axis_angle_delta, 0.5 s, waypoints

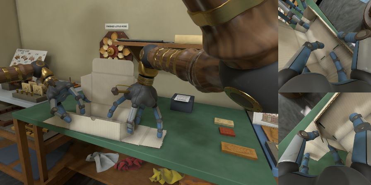R 660 -168 47, 3 21 -98, 100 7 5, 49, tips 0 -36 184, 110 0 179, -1 33 181, -110 0 179. L 630 84 52, 2 -78 -63, -100 -2 -1, 152, tips 0 69 176, 15 0 178, -3 -103 179, -40 2 177. Base. Camera 81 -422 360, 89 37 -27, 39 -92 4

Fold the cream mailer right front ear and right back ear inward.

right position: 0.1 0.1 -0.1; rotation: 0.23 -0.75 -0.62 0.3; gripper: 1.6; thumb: 0.0 2.5 -1.4; index: -0.1 0.0 0.1; middle: -0.1 -0.7 0.0; ring: 0.0 0.0 0.0
left position: -0.2 -0.2 -0.6; rotation: -0.64 0.56 -0.52 0.8; gripper: 13.6; thumb: 0.0 -0.3 0.0; index: 0.0 0.0 0.0; middle: 0.3 0.8 0.2; ring: -1.6 0.4 0.3
base: 0.0 0.0 0.0
